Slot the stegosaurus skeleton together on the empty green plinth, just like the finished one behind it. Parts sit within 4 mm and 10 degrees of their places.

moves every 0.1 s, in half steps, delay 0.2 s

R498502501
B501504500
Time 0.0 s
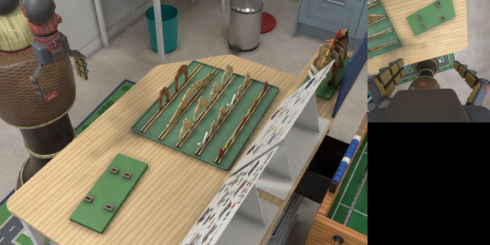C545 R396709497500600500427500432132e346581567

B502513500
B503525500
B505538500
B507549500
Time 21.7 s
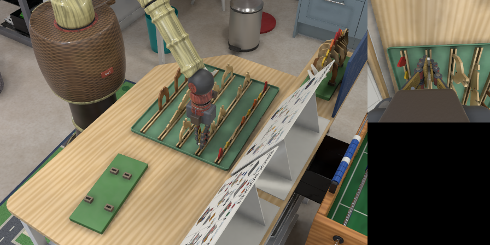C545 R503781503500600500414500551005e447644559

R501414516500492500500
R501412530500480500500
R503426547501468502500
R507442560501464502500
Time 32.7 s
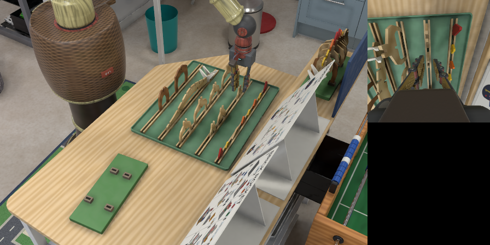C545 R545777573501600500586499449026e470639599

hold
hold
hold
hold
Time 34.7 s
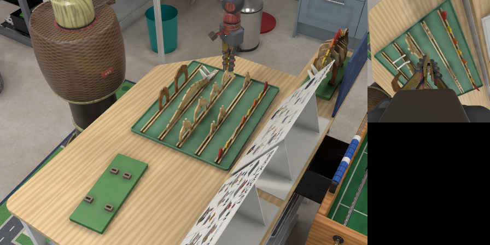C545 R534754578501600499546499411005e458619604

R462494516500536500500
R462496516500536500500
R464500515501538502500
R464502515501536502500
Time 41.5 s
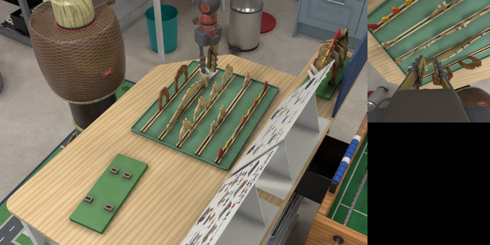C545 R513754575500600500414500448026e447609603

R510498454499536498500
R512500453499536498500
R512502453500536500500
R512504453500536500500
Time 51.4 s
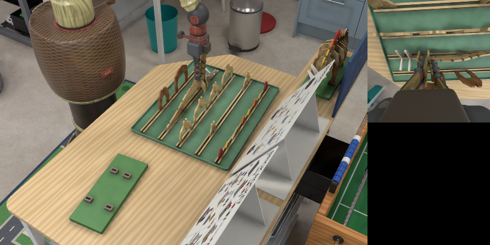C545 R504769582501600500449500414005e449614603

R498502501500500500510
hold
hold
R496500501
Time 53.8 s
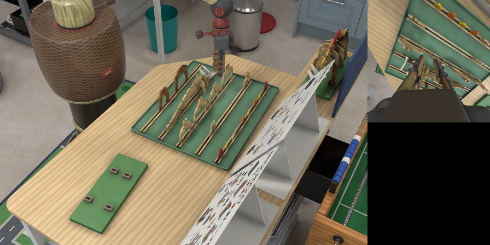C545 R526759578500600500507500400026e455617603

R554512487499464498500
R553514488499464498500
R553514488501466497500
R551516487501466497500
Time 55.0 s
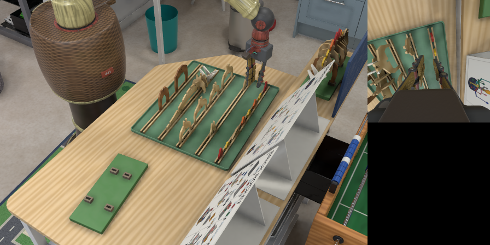C545 R561769570500600500577500436026e475647599

R513526498
R504518499
hold
R497498499
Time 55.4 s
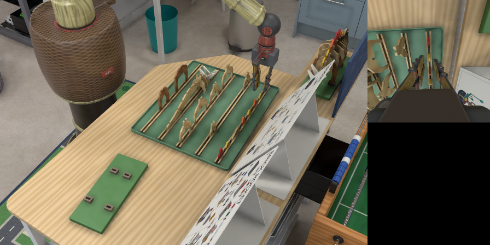C545 R566775569500600500586500449026e478655598

R497498499500498500500
hold
hold
hold
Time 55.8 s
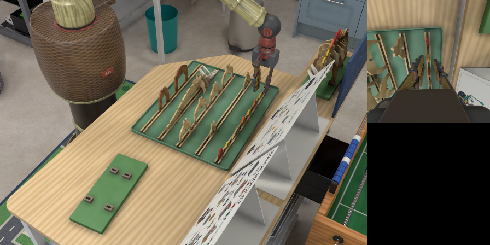C545 R566775569500600500586500449026e478656598

hold
hold
R498514501
R498528501501502497500
R496534501
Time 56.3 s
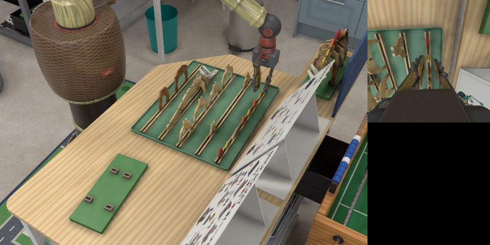C545 R566775569500600500586500449026e478656598

R497528499
R497516499
hold
hold
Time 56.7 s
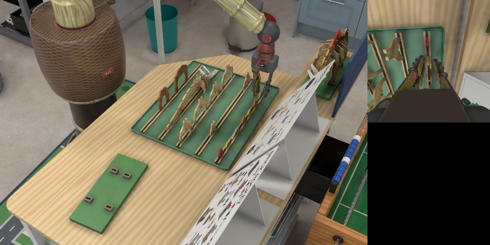C545 R566782569501600500586499448026e479660597

R496500501500500500474
hold
hold
hold
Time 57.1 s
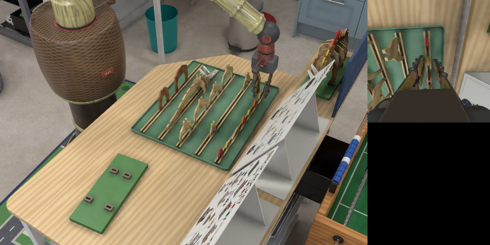C545 R566782569501600500586499448026e479661597

hold
hold
hold
hold
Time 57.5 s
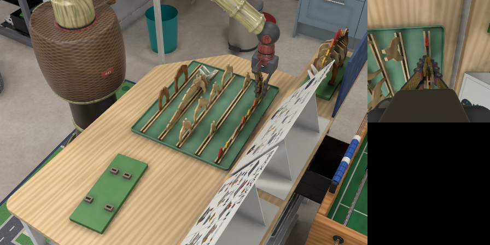C545 R566782569501600500586499448006e479661597

hold
hold
R498480501
R496458501
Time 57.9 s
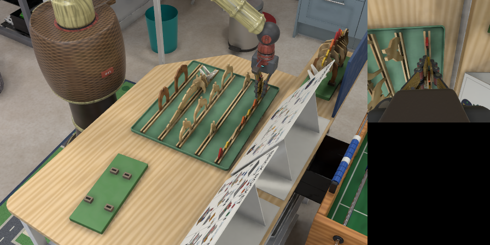C545 R566782569501600500586499448005e479661597

R480434506
R459424514
R435428522
R418440529
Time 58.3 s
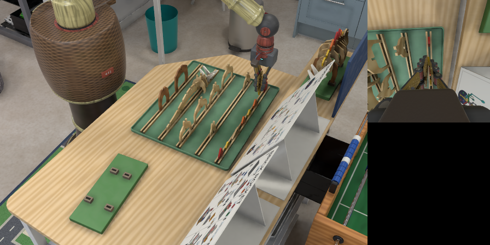C545 R564772570502600500586499448005e477653598

R404454534
R400460534
R398470535
R398478535
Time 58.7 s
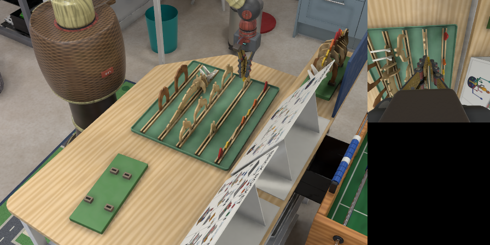C545 R547760576502600500586498448005e467631602

R397486537
R394492536
R398504535
R409516530
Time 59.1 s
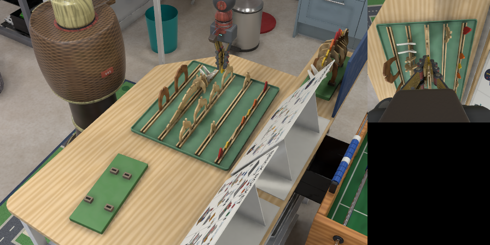C545 R525755583502600500586498448005e454615606

R437526521
R466530511
R486522505
hold
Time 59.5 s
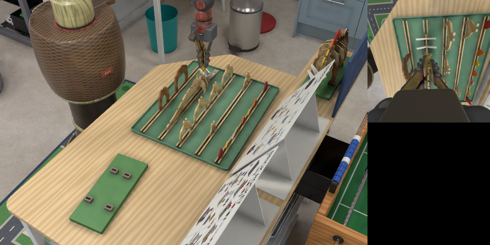C545 R509759589502600500586499448005e446608609

hold
hold
hold
R499500498500498500500
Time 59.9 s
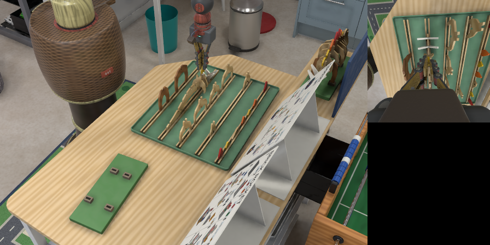C545 R508761589501600500586499448005e447610609

hold
hold
hold
hold
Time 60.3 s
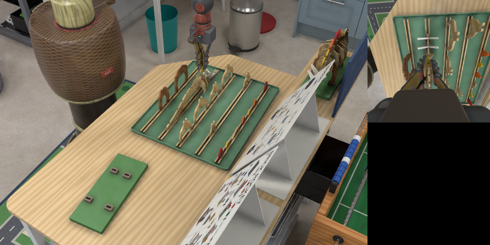C545 R508761589501600500586499449005e447610609

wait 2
R497504502
R495508503499502498500
R494510502
R496510501
R497510499
R497512499
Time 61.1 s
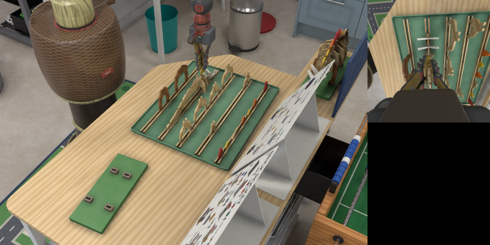C545 R508762589501600500586498448005e447610609

R497512499
R497512499
R497512502
R497514502
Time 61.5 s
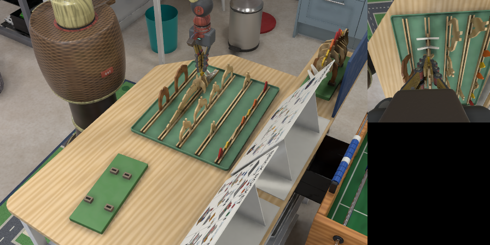C545 R508764589501600500586499448005e448611608

R496516501
R496516501
R496516501
R496516501
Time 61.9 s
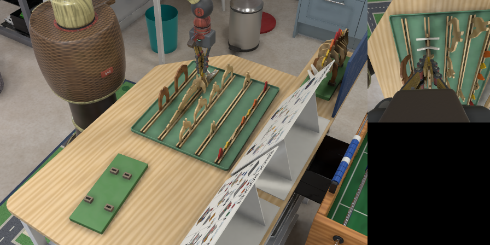C545 R508766589502600500586498448005e449613608

R496512501
R496508501
hold
hold
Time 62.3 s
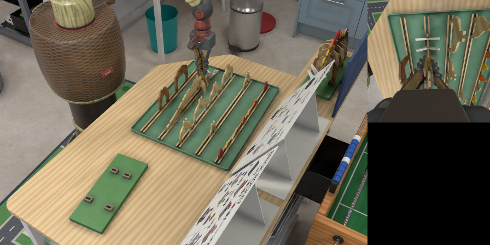C545 R509768589502600500586498448005e450614608

R496502501
R496502501500500500510
R496500501
hold
hold
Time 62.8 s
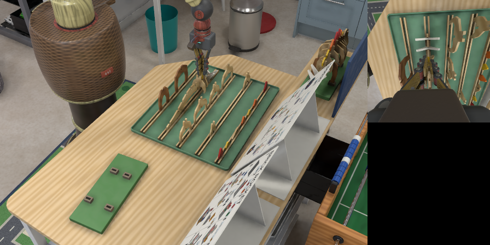C545 R508768589502600500586498448005e450614608

hold
hold
hold
hold
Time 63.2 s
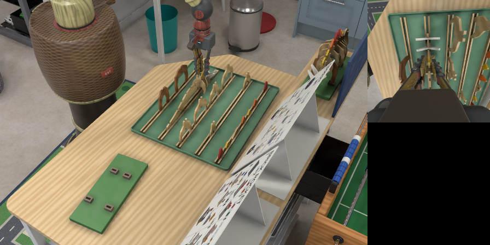C545 R508768589501600500586499448016e450614608

R497482499
R501462497
R516444482
R535442462
R557458442
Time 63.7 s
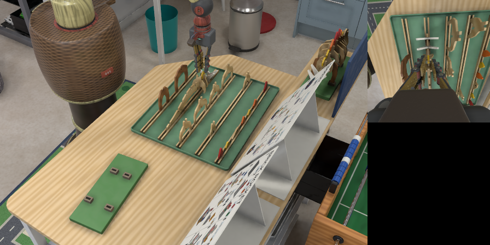C545 R509763589502600500586498448016e448611608

R568484429501500502510
R574506423
R574516423
R570526425
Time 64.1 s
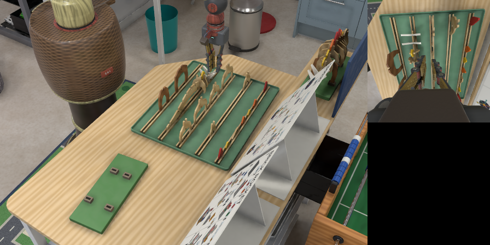C545 R522755576501600500586499449016e450612604

R571530427
R570538428
R568544429
R560552435
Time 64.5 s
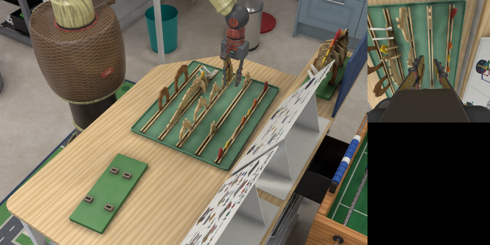C545 R538761560500600501586500449026e460626595

R552554445
R536550464
R518538480
R504520492
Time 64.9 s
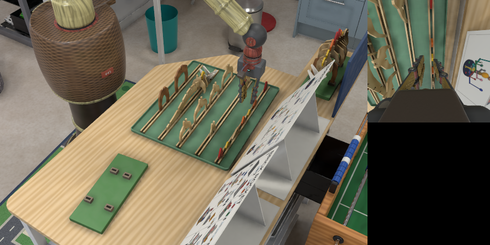C545 R551771547500600501586500449026e469646586

hold
hold
hold
hold
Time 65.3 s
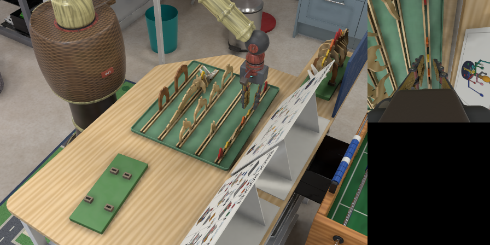C545 R552775545501600500586499449026e471652585

hold
hold
R496516501
R496530501
R496536501
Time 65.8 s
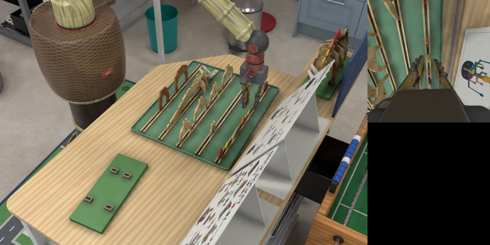C545 R552775545501600500586499449026e471652585

R500528500
R497518499
hold
hold
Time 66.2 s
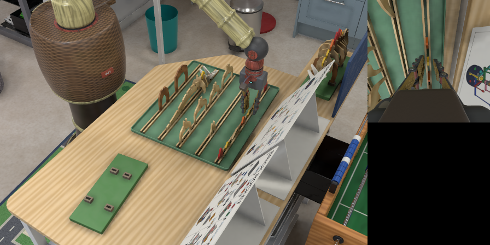C545 R552782545501600500586499449026e472656584

R497498502500498500474
hold
hold
hold
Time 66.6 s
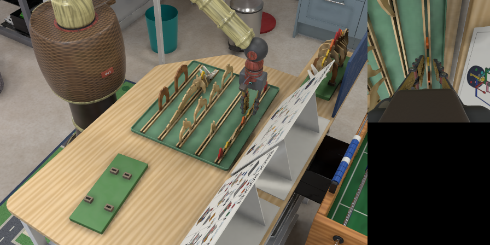C545 R552782545501600500586499449026e472657584

hold
hold
hold
hold
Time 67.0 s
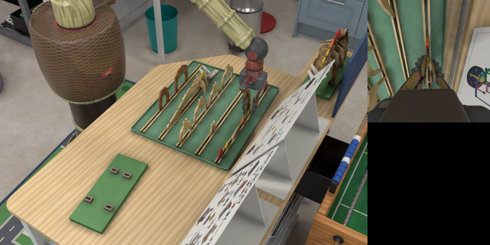C545 R552782545501600500586499449009e472657584

R497500499
hold
hold
hold
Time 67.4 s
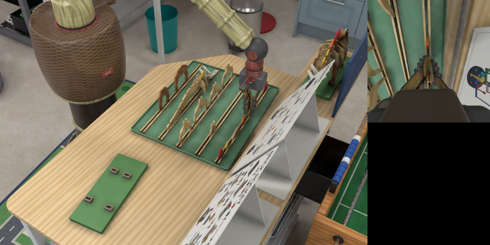C545 R552782545501600500586499449005e472657584

R497482499
R496460501
R485436510
R468424524
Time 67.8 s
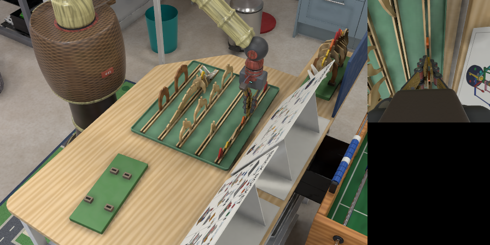C545 R552780545501600500586499449005e472656584

R449424539
R431438552
R421452559
R419458562
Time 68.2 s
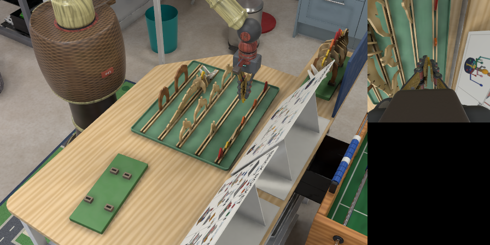C545 R545765551502600499586498449005e466639588

R417466564
R415472563
R411480565
R413486567
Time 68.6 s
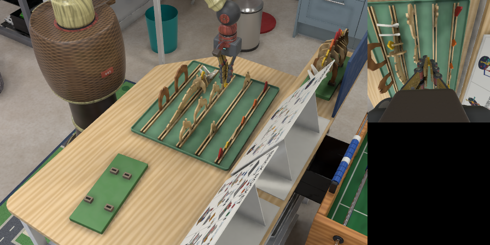C545 R528756564502600499586498449005e455621596

R416496565
R425506556
R445518540
R469524521
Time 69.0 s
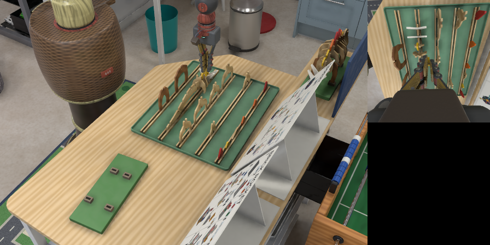C545 R510754578502600499586498449005e445608604

R487518509
hold
hold
hold
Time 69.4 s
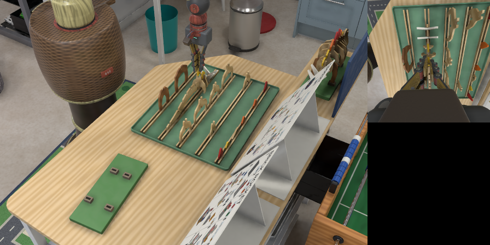C545 R504758582501600500586499449005e443607606

Re508492497
hold
hold
hold
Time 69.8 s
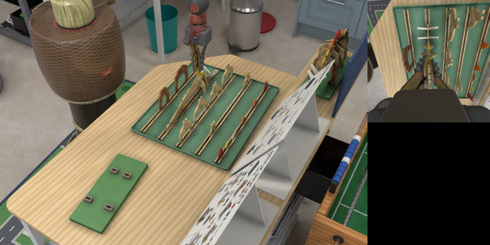C545 R504757582501600500586499449005e443607606

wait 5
R497502499499502498500
R497506499
R497510502
R497512502
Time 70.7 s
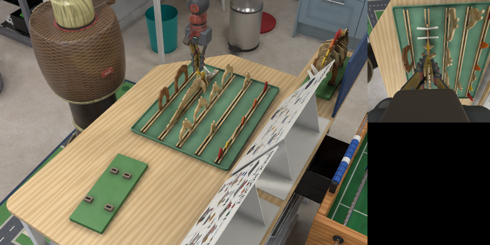C545 R504758582501600500586499449005e443607606

R497512499
R497510499
R497510499
R497512499
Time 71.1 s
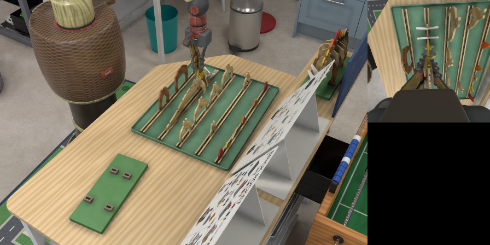C545 R504760582501600499586498449005e444608605

R496514501
R496514501
R498514501
R498514501
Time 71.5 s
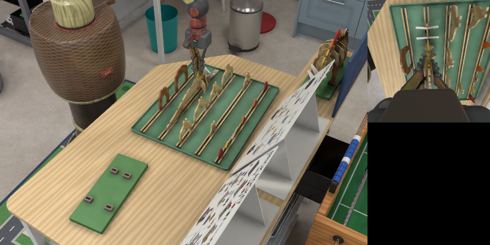C545 R504762582501600499586498449005e445609605

R497516499
R497514499
R496512501
hold
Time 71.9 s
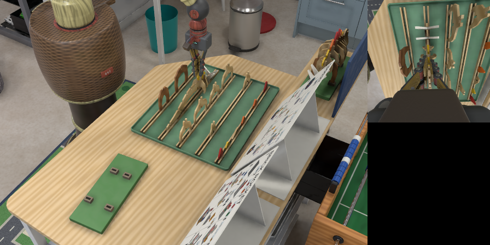C545 R504764582501600499586498449005e446611604

hold
R496504501
R496502501500500500510
hold
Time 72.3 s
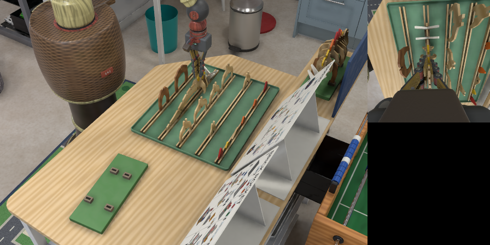C545 R504765582502600499586498449005e447611604

hold
hold
hold
hold
hold
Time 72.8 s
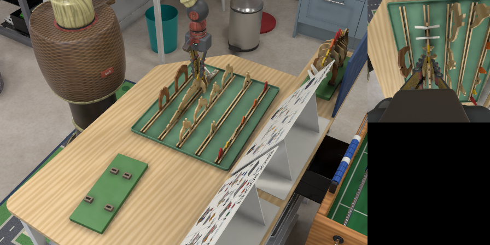C545 R504765582502600499586498448013e447611604

hold
R497482499
R499464498500502500500
R500462493500514500500
R501474487500526500500
